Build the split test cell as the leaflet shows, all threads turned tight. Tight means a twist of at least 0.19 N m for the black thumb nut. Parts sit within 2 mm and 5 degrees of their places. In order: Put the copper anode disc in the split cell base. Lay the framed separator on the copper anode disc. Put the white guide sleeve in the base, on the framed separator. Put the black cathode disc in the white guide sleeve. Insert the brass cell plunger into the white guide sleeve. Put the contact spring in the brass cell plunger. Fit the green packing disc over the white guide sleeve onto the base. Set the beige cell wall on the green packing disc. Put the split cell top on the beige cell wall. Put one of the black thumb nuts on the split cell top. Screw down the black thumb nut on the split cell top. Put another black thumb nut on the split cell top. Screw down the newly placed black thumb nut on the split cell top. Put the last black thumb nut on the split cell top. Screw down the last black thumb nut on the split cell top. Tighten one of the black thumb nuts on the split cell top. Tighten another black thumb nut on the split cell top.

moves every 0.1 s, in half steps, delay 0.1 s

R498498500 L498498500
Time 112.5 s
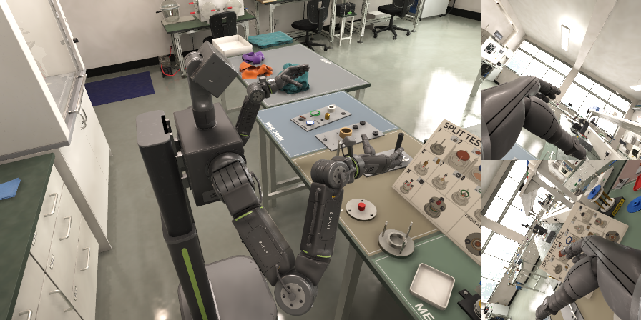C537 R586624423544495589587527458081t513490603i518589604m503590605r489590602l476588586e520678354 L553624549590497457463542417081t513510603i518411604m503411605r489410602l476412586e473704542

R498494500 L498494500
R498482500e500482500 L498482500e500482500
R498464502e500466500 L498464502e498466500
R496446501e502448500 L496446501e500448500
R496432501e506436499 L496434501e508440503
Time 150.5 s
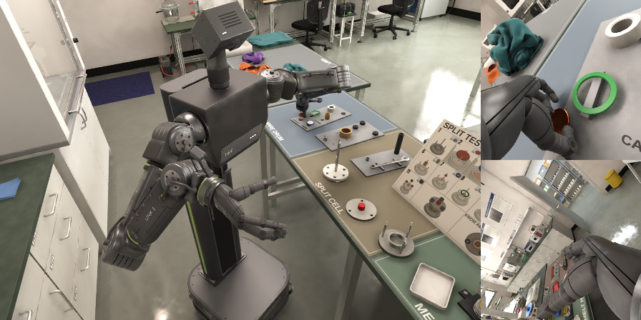C537 R509601351600495506507527404081t513490603i518589604m503590605r489590602l476588586e415655373 L570710623500600501489501401027t513488590i513434591m505463562r492466555l482467550e585626542

L490500511500494500500
L492500509
L495498507500496498500t501500500
hold
hold
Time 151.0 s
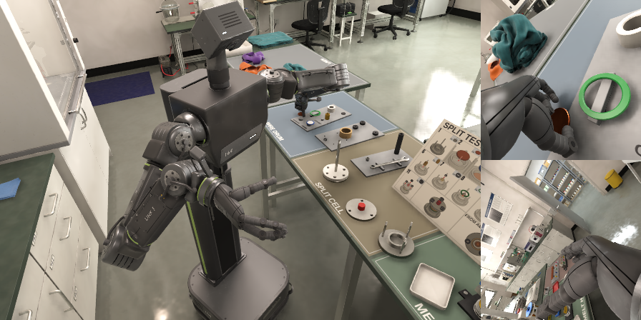C537 R509601351600495506507527404081t513490603i518589604m503590605r489590602l476588586e415655373 L569710625500600501493501400027t514488590i513434591m505463562r492466555l482467550e584626544

L498500502t499499500
Lt499500500
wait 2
L498498500
L498494500
L498488498
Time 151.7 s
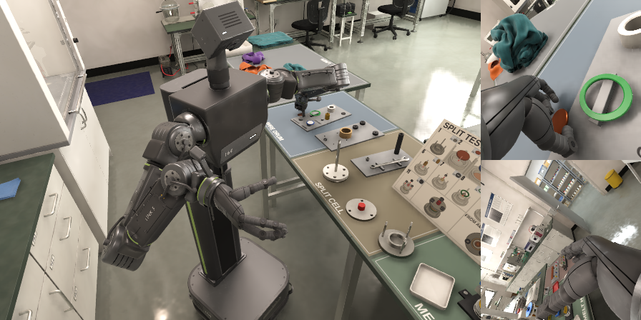C537 R509601351600495506507527404081t513490603i518589604m503590605r489590602l476588586e415655373 L569710625501600501493501400027t513488590i513434591m505463562r492466555l482467550e584626544

L498480498t500502500i500497500
L496474499498508500500
L496472499496516497500
L493478503495528493500
L491484503493538491500
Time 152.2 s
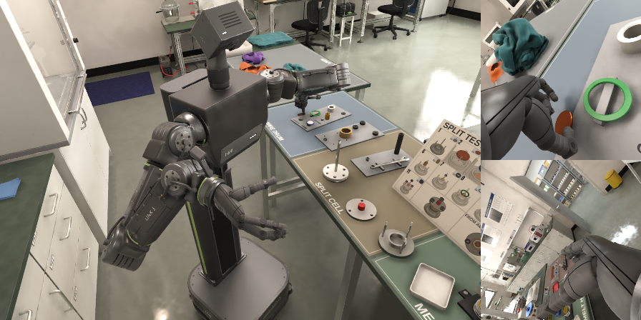C537 R509601351600495506507527404081t513490603i518589604m503590605r489590602l476588586e415655373 L569706625501600499487500401030t513490591i513431591m505463562r492466555l482467550e584625543

L489490504494546489500
L489492504492550487500
L489494504492552487500e461480565
L489492504492552487500e454464574
L489494504492552487500e447460575
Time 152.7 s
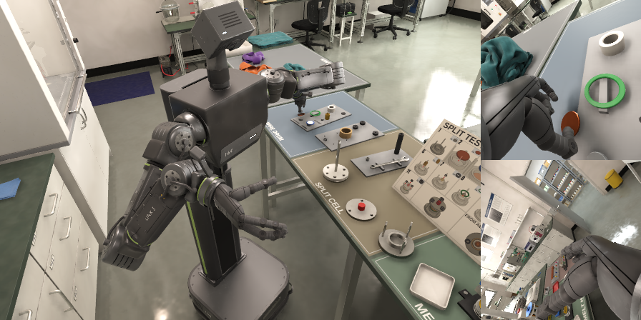C537 R509601351600495506507527404081t513490603i518589604m503590605r489590602l476588586e415655373 L567704625508599493455497411030t513490591i513431591m505463562r492466555l482467550e578623553

L489494504490552486500e442468574
L489494504490552486500e438478569
L489494502490552486500
L489496502492550487500
L489496502492548489500
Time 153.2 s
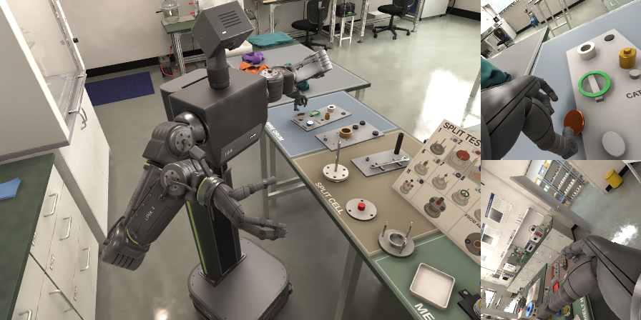C537 R509601351600495506507527404081t513490603i518589604m503590605r489590602l476588586e415655373 L566703626512598482425497434030t513490591i513431591m505463562r492466555l482467550e566618567

L491496503493538491500e450502534
L494496501495528493500e464506523
hold
hold
L498498500500502500500
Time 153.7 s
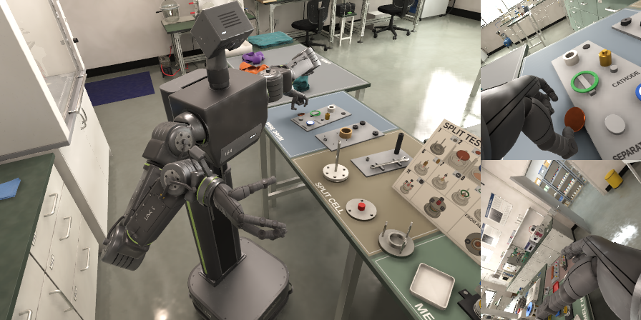C537 R509601352600495506507527404081t513490603i518589604m503590605r489590602l476588586e415655373 L565702626513596476412500452030t513490591i513431591m505463562r492466555l482467550e559619572

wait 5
L500500498
hold
hold
L500504498
L502510498
L503522494500500498500
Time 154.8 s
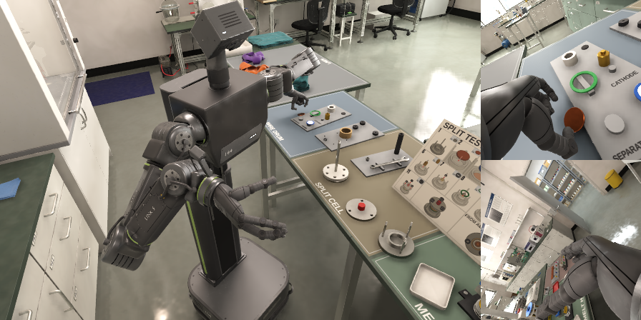C537 R509601351600495506507527404081t513490603i518589604m503590605r489590602l476588586e415655373 L565703626512596476412499453030t513490591i513431591m505463562r492466555l482467550e559619572

L505532493
L504538490
L504536490
L503528492
L503520494
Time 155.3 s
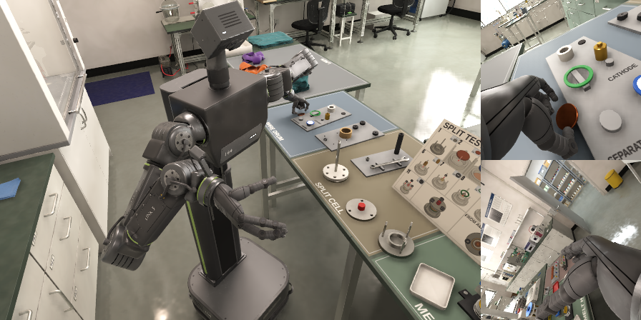C537 R509601352600495506507527404081t513490603i518589604m503590605r489590602l476588586e415655373 L566710624513596476412500453030t513490591i513431591m505463562r492466555l482467550e556621574

L500512498
L498506498
hold
Lt499501500
hold
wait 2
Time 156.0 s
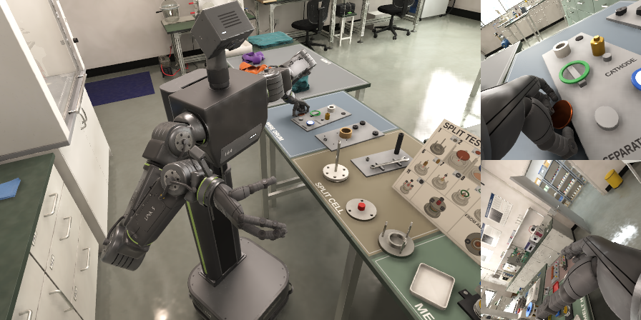C537 R509601351600495506507527404081t513490603i518589604m503590605r489590602l476588586e415655373 L566712624513596476412500453030t513490591i513431591m505463562r492466555l482467550e555621574

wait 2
L498500502t500498500i500503500
Lt500495500i500505500
Lt500495500i500505500
Lt501495500i501505500
Li501505500
Lt500501500i500501500
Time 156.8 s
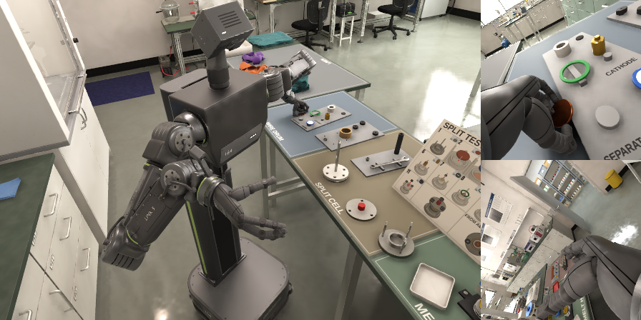C537 R509601351600495506507527404081t513490603i518589604m503590605r489590602l476588586e415655373 L566712624513596476412500453023t513486591i514436592m505463562r492466555l482467550e555621575

Lt499498499i500503499m500500498r500500498l500500499
Lt499496499i500504498m500500497l501500498
Lt500495499i501506498r500500497
Lt501495499m500500497l501500498
Li501505499r500500498l500500498
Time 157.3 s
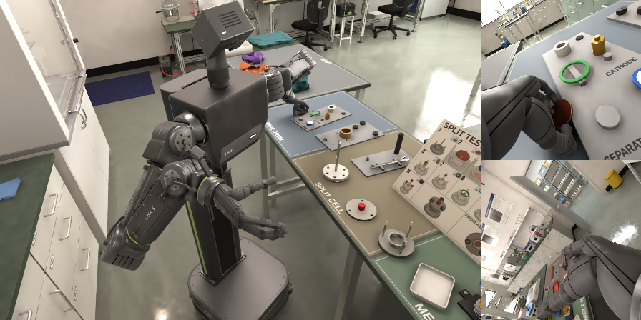C537 R509601352600495506507527404081t513490603i518589604m503590605r489590602l476588586e415655373 L566712624513596476412500453023t513485590i514437591m505463560r492466553l483467548e555621575

Lm500500497r500500498l500500498
Lr500500498l500500498
hold
Lm500500498r500500498l500499498
hold
L498494500
L498486500m500499498r500499499l500499499
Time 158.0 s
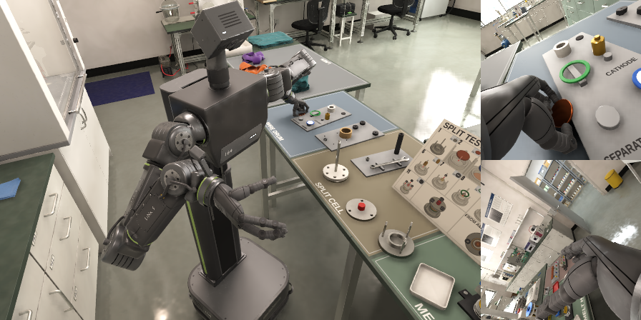C537 R509601352600495506507527404081t513490603i518589604m503590605r489590602l476588586e415655373 L566712624513596476412500453022t514485590i514437591m505463555r492467549l482466544e555621575

L498472500
L498460502
L496448501502498500500r499499499l500499499
L496444499507492505500
L494444497513486508500
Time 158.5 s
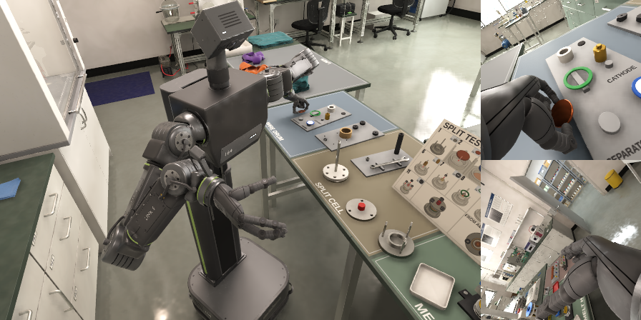C537 R509601352600495506507527404081t513490603i518589604m503590605r489590602l476588586e415655373 L566705624513596477412500452022t514485590i514438591m505462553r492465548l482465543e561619571

L495448495518480513500t500494499i500506499r500499499
L493452493522476516500
L493458493522476516500e562488445
L493468495518482513500e544490454
L494478497511488508500
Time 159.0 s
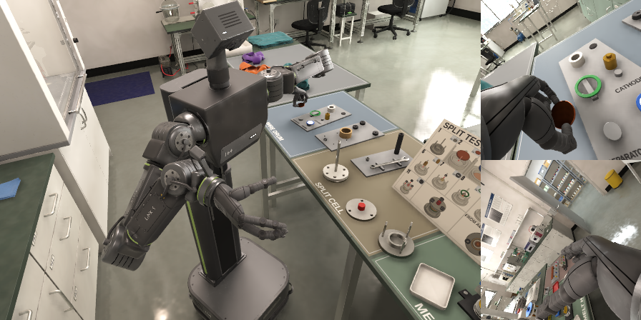C537 R509601351600495506507527404081t513490603i518589604m503590605r489590602l476588586e415655373 L564695624506599491420499440022t513485591i514438591m505462553r492464547l482465543e574616560

hold
hold
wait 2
L498498500
hold
hold
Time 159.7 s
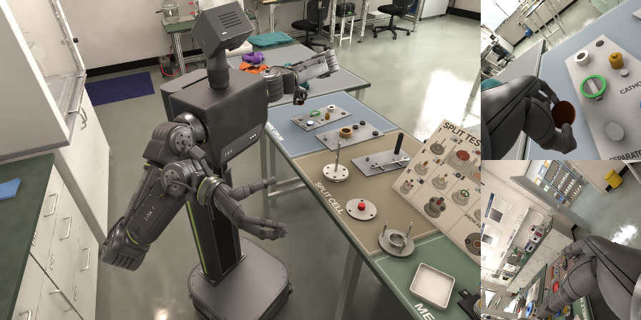C537 R509601351600495506507527404081t513490603i518589604m503590605r489590602l476588586e415655373 L564693624504600495422500437022t513485591i514438591m505462553r492464547l482465543e576616558

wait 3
L497504493
L496508485502500502500
L496516473501500506500
L496524461500498510500
L498530451498498512500
L498534447498498512500
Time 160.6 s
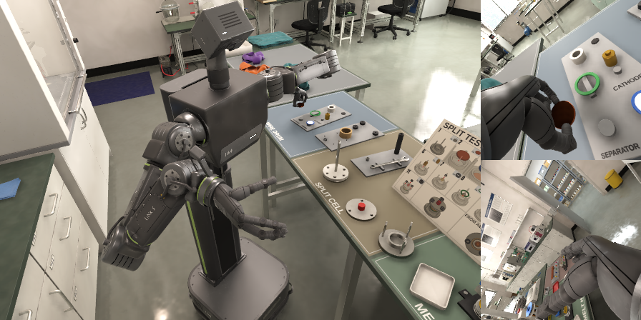C537 R509601351600495506507527404081t513490603i518589604m503590605r489590602l476588586e415655373 L563696619500600496423497436022t513485591i514438591m505462553r492464547l482465543e578616554

L497534453498498510500
L496534461499500508500
L496532473499500506500
L497530481
L500524490
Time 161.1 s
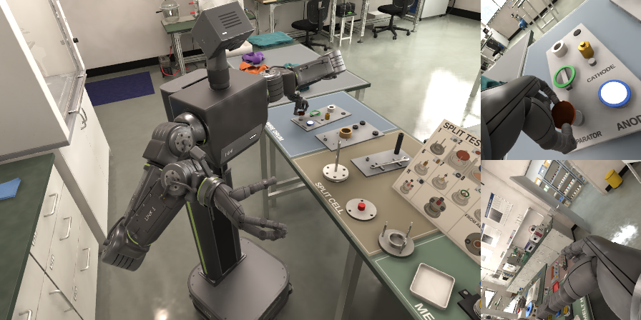C537 R509601351600495506507527404081t513490603i518589604m503590605r489590602l476588586e415655373 L563704611494600495424492436022t513485591i514438591m505462553r492464547l482465543e580616552

L499516494
L498508498
hold
hold
hold
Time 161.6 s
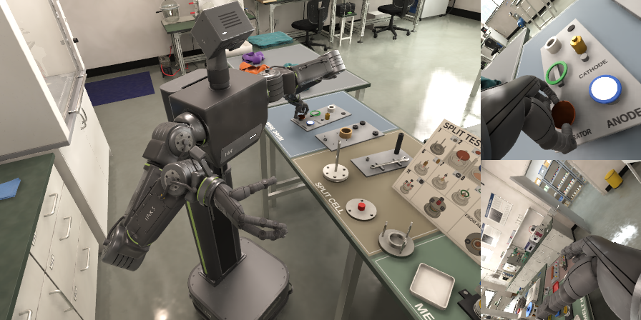C537 R509601351600495506507527404081t513490603i518589604m503590605r489590602l476588586e415655373 L563707610493600495424491436022t513485591i514438591m505462553r492464547l482465543e580616552

L498500500
L498502500
L498504500
L498506500
hold
L498504500t500495498i500503499
Lt500498500i500501500
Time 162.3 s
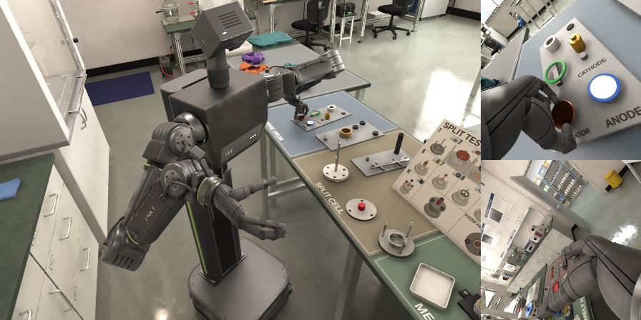C537 R509601351600495506507527404081t513490603i518589604m503590605r489590602l476588586e415655373 L563708610493600495424491436022t513485591i514438591m505462553r492464547l482465543e579616553

L500502500t500501500i500499500
Lt500502500
Lt500503500i500499500
Lt500503500i500498500
Lt498505501i499494500m500500501r500501501l500501501
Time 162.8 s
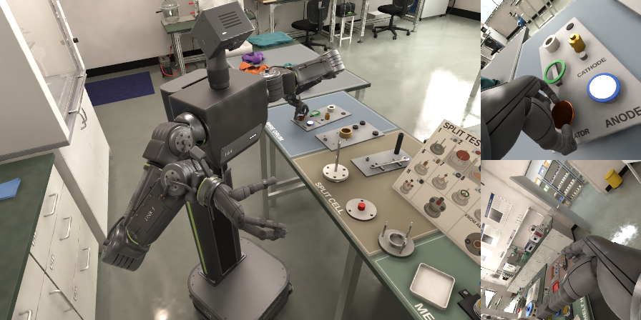C537 R509601351600495506507527404081t513490603i518589604m503590605r489590602l476588586e415655373 L563708610493600495424491436025t513487591i514437591m505462553r492464547l482465543e579616553

Lt498503500m500501505r500502503
Lt499502500m500500505r500501505l500502504
Lt501500499i500499500m500500505l500501503
Lm500500505r500500502l501501505
Lm500501504r500500502
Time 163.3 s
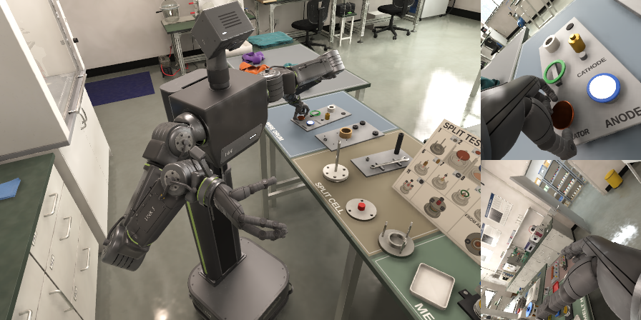C537 R509601351600495506507527404081t513490603i518589604m503590605r489590602l476588586e415655373 L563708610493600495424491436031t512491591i513431591m505463559r492466551l482467546e579616553

Ll501500503
Lr500500502
Lr500500502l500500501
L498498500
L498496500r500500501
L498488500r500500501
L498478502500498498500
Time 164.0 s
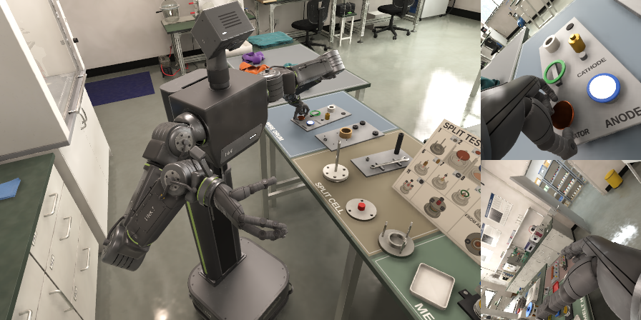C537 R509601351600495506507527404081t513490603i518589604m503590605r489590602l476588586e415655373 L563708610493600495424491436031t513490591i513431591m505464562r492466555l482467550e579616553

L499462504503496496500
L501446508505494495500
L504432513507490493500
L504426515508488491500
L504436513508488491500
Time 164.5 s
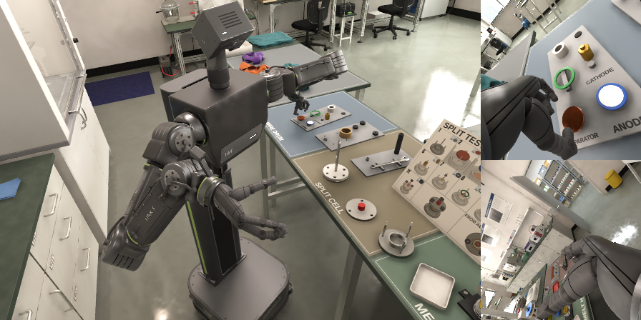C537 R509601351600495506507527404081t513490603i518589604m503590605r489590602l476588586e415655373 L564698611496600497426495433031t513490591i513431591m505464562r492466555l482467550e583615548

L505452509505492493500
L501472506
hold
hold
hold
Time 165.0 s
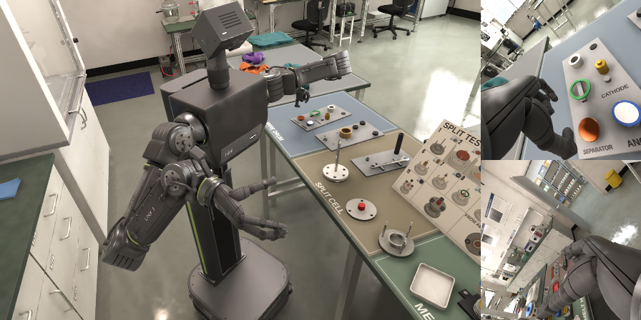C537 R509601351600495506507527404081t513490603i518589604m503590605r489590602l476588586e415655373 L565690613500600500429500429031t513490591i513431591m505464562r492466555l482467550e584614545

B500500501
B503497509
B508492525
B514487543
B518483557
B521480566
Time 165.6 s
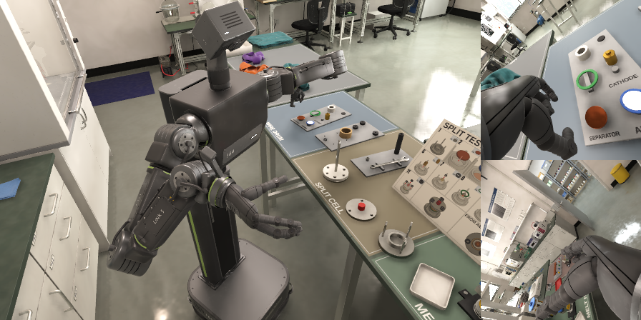C537 R520601351599495515515527405081t513490603i518589604m503590605r489590602l476588586e428655361 L553691616500600500436500424031t513490591i513431591m505464562r492466555l482467550e577614551

B522479570
B522480567
B519483558
B514486545
B509491529
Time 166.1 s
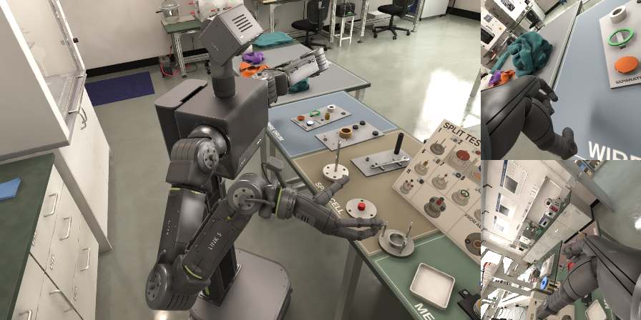C537 R549601350593495535535528411081t513490603i518589604m503590605r489590602l476588586e453655344 L525690617500600500453500412031t513490591i513431591m505464562r492466555l482467550e563614558

hold
hold
hold
hold
hold
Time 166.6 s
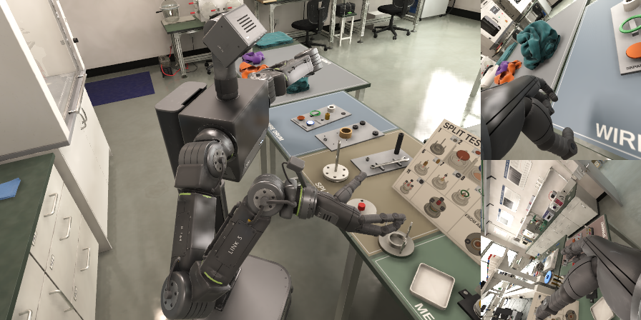C537 R555601352591495540540527412081t513490603i518589604m503590605r489590602l476588586e460655340 L518690617500600500458500409031t513490591i513431591m505464562r492466555l482467550e559614560

hold
hold
hold
hold
L498498502
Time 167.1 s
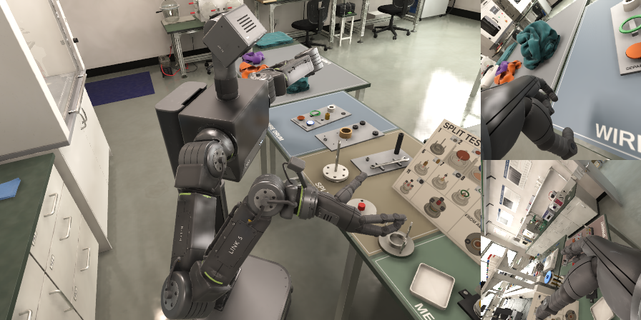C537 R555601352592495540540527412081t513490603i518589604m503590605r489590602l476588586e460655340 L518690616500600500458500409031t513490591i513431591m505464562r492466555l482467550e560614560

L498490512502498498500
L497474534509496495500
L495448566520490489500e486492510
L492416600529486484500e477484517
L488382628538482478500e470480524
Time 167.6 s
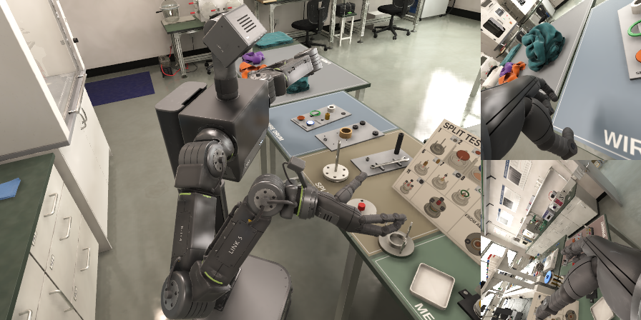C537 R555601352592495540540527412081t513490603i518589604m503590605r489590602l476588586e460655340 L518685623503600506461507408031t513490591i513431591m505464562r492466555l482467550e558613561

L485350645545482473500e461478528
L483320655552482466500e452476531
L483296653555486462500e446478534
L489284642553490458500e442484533
L500280624549498457500e438492535
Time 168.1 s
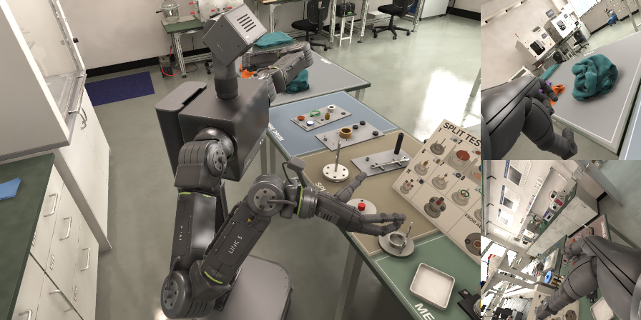C537 R555601352591495540540527412081t513490603i518589604m503590605r489590602l476588586e460655340 L516651655521590538477543412031t513490591i513431591m505464562r492466555l482467550e548609568

L516294602543506456500e436498532
L538318581533514459500e439504527
L561352562523522459500e442514523
L582394544510528461500e446520522
L599438528498532465500
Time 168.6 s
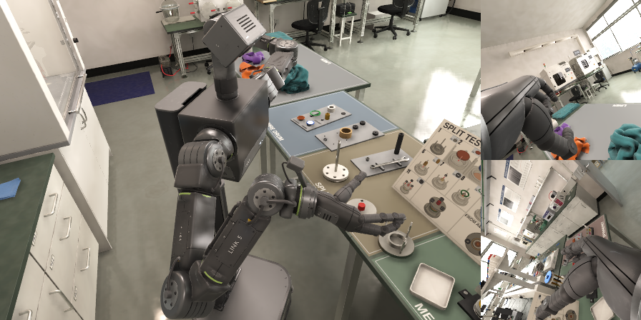C537 R555601352591495540540527412081t513490603i518589604m503590605r489590602l476588586e460655340 L524612675548569554488567427031t513490591i513431591m505464562r492466555l482467550e535610574

L609480516487534468500
L613516504476536472500e468522513
Re502500500 L608542495472534475500e468536509
L599556488467530480500e473536506
L590566482466526484500e479536503
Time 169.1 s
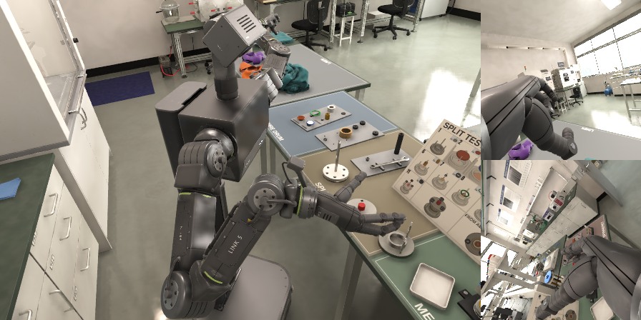C537 R555601352592495540540527412081t513490603i518589604m503590605r489590602l476588586e460655340 L546610677571562533484560422031t513490591i513431591m505464562r492466555l482467550e528615576

L578566480470522487500e487530504
L554548482479516491500e492522501
L528528488487508494500
hold
hold
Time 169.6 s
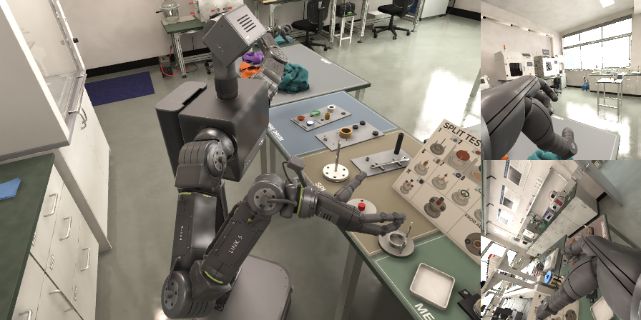C537 R555601352592495540540527412081t513490603i518589604m503590605r489590602l476588586e460655340 L559621673579560513477547415031t513490591i513431591m505464562r492466555l482467550e527619577

hold
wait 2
L494494499504500503500
L486486502511498508500
L475474504520496513500e491508503
L471458505529496521500e488510500
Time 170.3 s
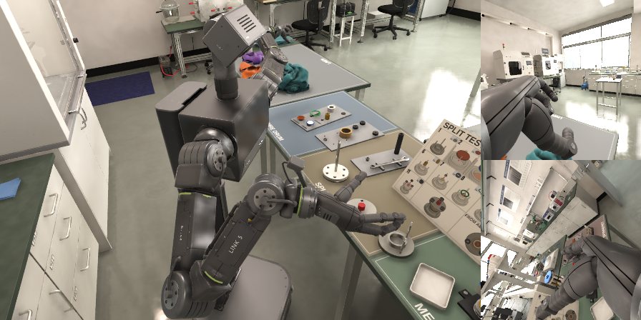C537 R555601352592495540540527412081t513490603i518589604m503590605r489590602l476588586e460655340 L558620673577562514477549416031t513490591i513431591m505464562r492466555l482467550e526619577

L471444503540498529500e477514504
L480430499549500534500e475516504
L498420489556506541500e469514503
L525420474561514546500e467516505
L558430457564524553500e461518502
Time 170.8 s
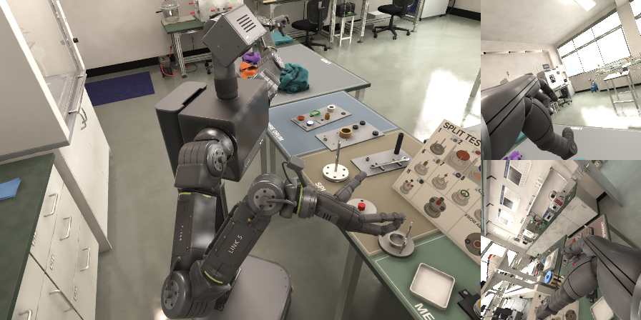C537 R555601352592495540540527412081t513490603i518589604m503590605r489590602l476588586e460655340 L554608674562570536463566434031t513490591i513431591m505464562r492466555l482467550e521622578

L591458436564536557500e459520504
L621498418557548562500e451518500
L638552401546558564500e445514501
L636610386532564566500e439512500
L615666375516568565500e435508500
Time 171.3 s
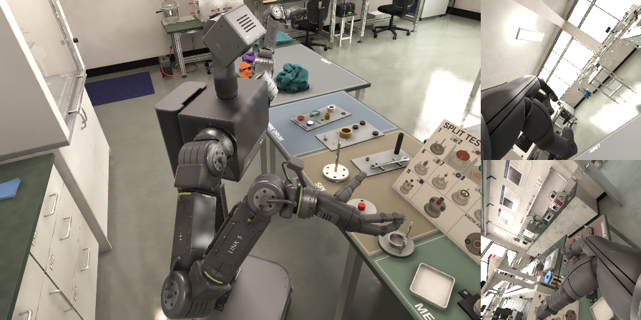C537 R555601352592495540540527412081t513490603i518589604m503590605r489590602l476588586e460655340 L575605660543574551423560479031t513490591i513431591m505464562r492466555l482467550e511626578

L582712369498566562500e434504497
L537740368482560560500e434500495
L493750369471552556500e432492493
L451744375463542551500e435492491
L420722382458532546500e442488493
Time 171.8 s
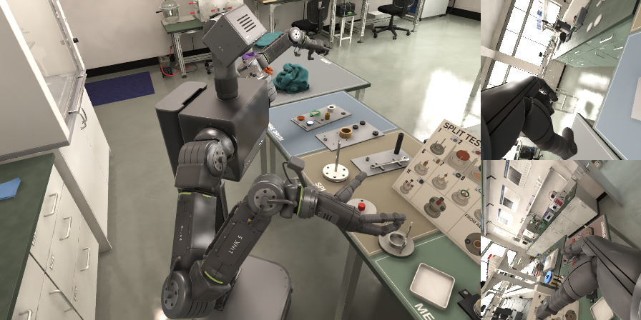C537 R555601352592495540540527412081t513490603i518589604m503590605r489590602l476588586e460655340 L587650633525591533404521516031t513490591i513431591m505464562r492466555l482467550e497626577

L404692393457522540500e451490492
L400656407460514532500e457484493
L409618425466506525500e463488492
L426582444473502518500e473492494
L453548464482502511500e485494495
